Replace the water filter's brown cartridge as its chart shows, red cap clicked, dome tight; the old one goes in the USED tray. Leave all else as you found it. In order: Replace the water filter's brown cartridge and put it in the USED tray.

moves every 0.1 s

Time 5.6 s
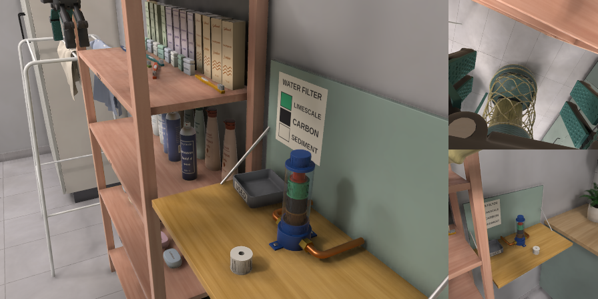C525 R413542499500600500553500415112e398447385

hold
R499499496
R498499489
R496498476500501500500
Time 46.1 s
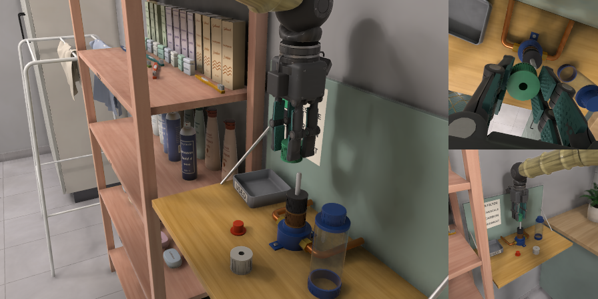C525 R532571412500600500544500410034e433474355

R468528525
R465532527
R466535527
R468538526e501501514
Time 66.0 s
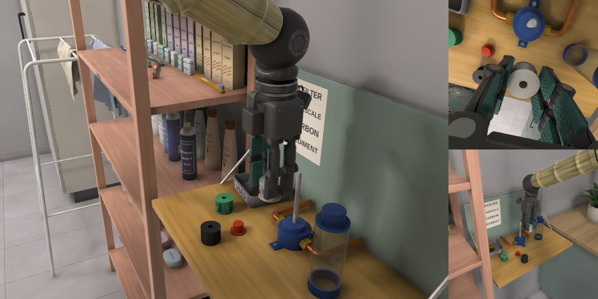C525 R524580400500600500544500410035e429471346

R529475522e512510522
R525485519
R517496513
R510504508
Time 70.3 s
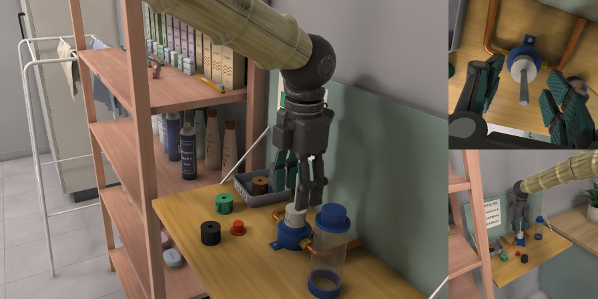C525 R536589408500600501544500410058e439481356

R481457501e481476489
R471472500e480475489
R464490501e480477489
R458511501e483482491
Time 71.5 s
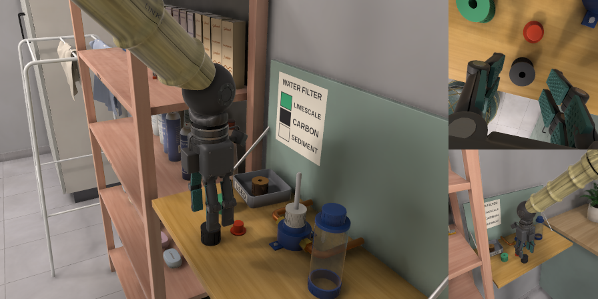C525 R497604410500600500544500410058e426467352

hold
hold
R499504501
R499510501
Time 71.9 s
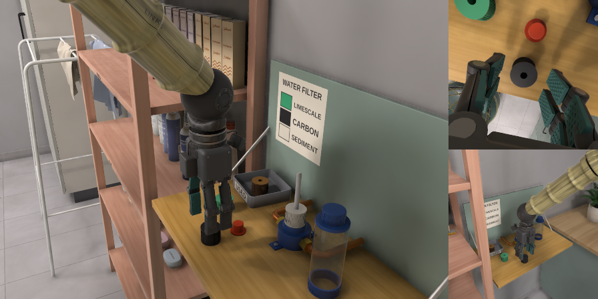C525 R496605410500600501544500410058e426467352

R499515500
R499516500
R499514500
R500509500500500500487
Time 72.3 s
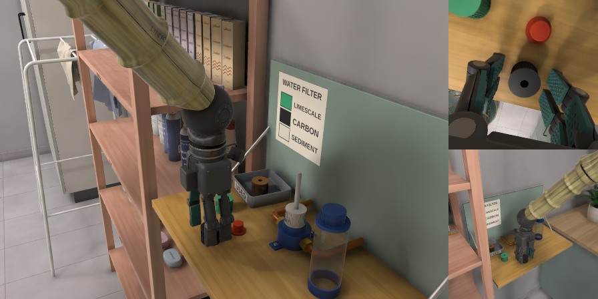C525 R496612410500600500544500410058e429470354

R500504500
hold
hold
R499500501500500500460
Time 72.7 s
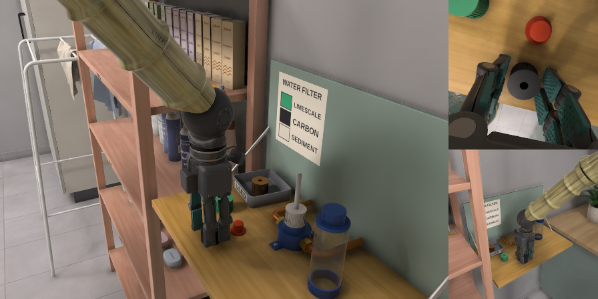C525 R496613410500600500544500410045e430470355

R499500501500500500460
R500500500500500500464
R500500500
R500499500
R499493500
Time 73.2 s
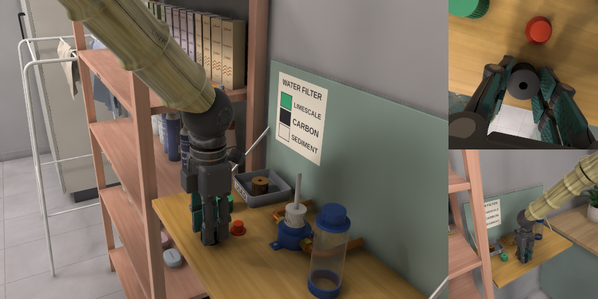C525 R496613410500600500544500410035e430470355

R501484500
R507472500e493492491
R515463500e493493489
R524459500e496496491
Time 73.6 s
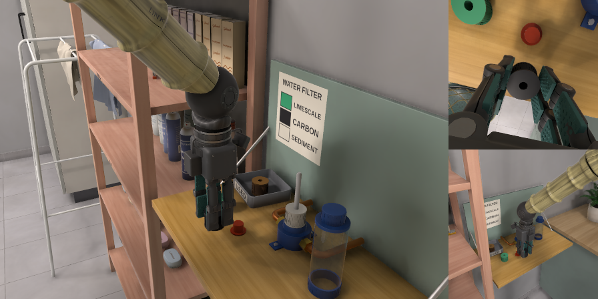C525 R498604410500600501544500410035e427467351

R532459500e499500494
R537460500e503504497
R539463500e506507501
R541465500e509509505
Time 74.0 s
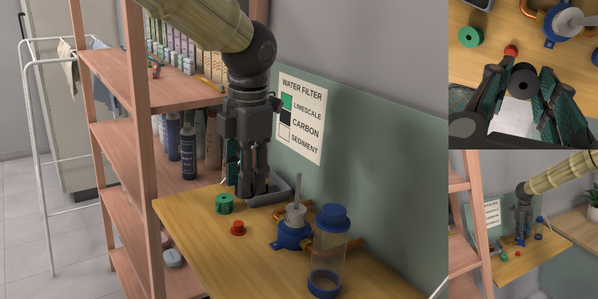C525 R515585409500600501544501410035e428469350

R542468500e512512508
R541474500e514514510
R536482500e514515511
R526494500e512513509
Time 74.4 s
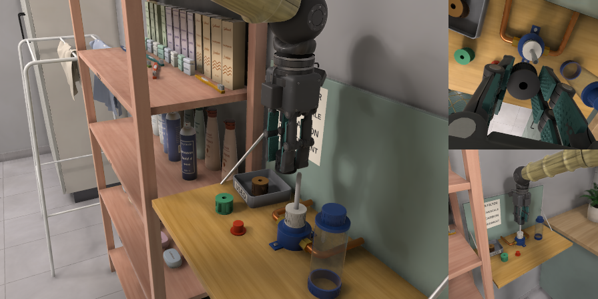C525 R532574409499600500544501410035e433475353

R515502501e508510506
R506503501e504505503
Re501502501
hold
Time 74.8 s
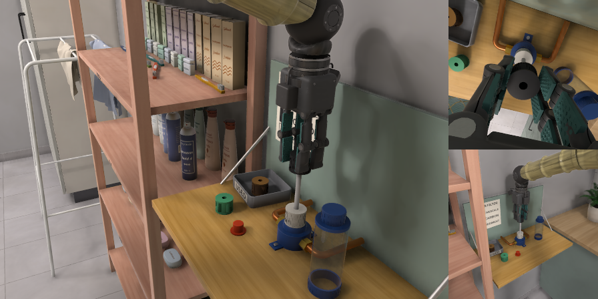C525 R536574408500600500544500410035e435477355

hold
R499504500
R499508500
R499511500
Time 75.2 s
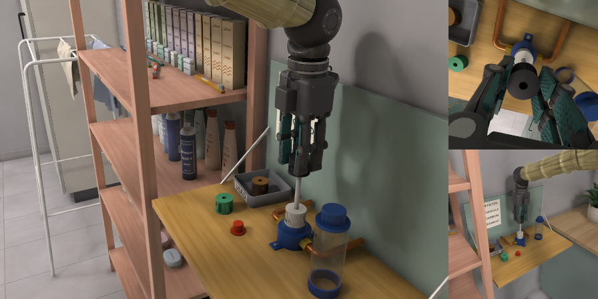C525 R536576408500600500544500410034e436478355

R500513500
R499519500
R499526500
R500531500
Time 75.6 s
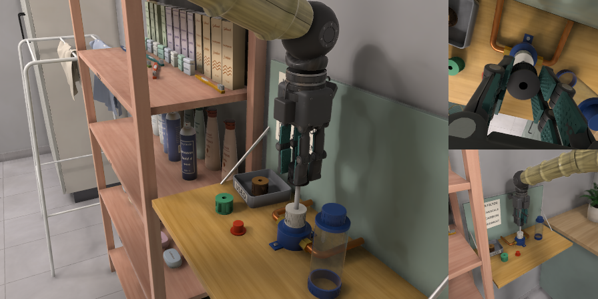C525 R536581408501600500544500410034e437479356

R499532500
R499530500
R499526500
R499520500
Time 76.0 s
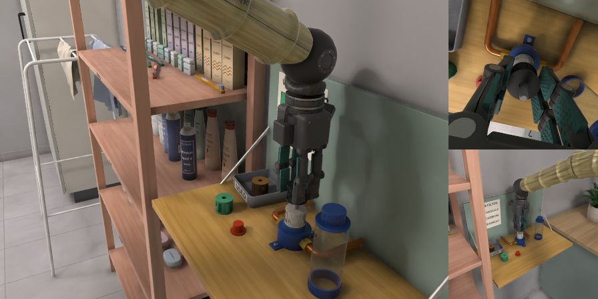C525 R536591408501600500544500410034e439483357

R499516500e506507499
R499513500e505507498
R499512500
R499510500
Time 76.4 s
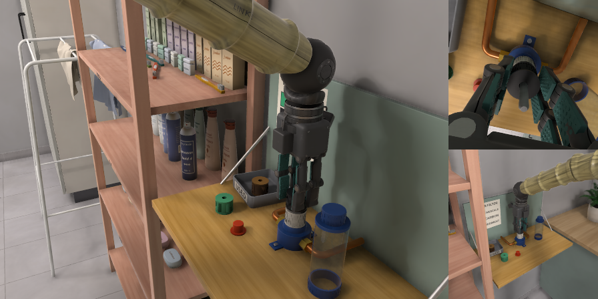C525 R536594408501600500544500410034e440484356

hold
hold
R499504500
R499502500500500501519
R499500500
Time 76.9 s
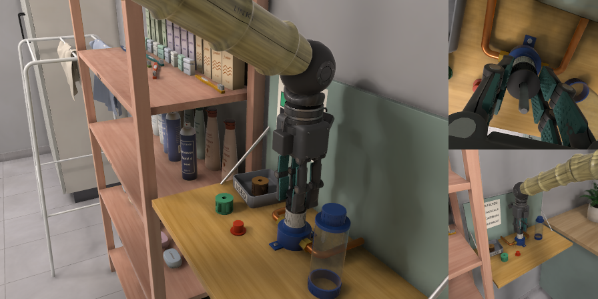C525 R536595408500600500544500410041e440484356

hold
hold
R500497500
R500491500
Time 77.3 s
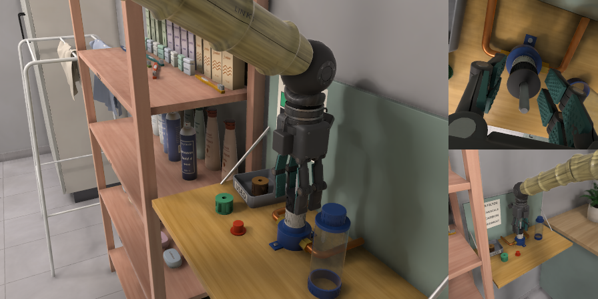C525 R536594408500600500544500410054e440484356

R499483501
R498468502
R495458504499500500504
R488460509
